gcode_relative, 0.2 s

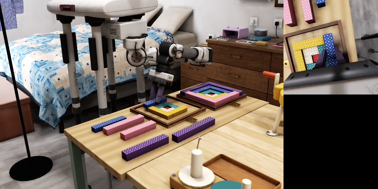R 527 -191 908, -5 -38 -92, -99 12 0, 28. Camera 1337 -1129 1391, -64 68 -35, 74 68 -4

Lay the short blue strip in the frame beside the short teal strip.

G91 G1 X2.1 Y-0.8 Z-7.3 A0.6 B0.1 C0.5 S0.1
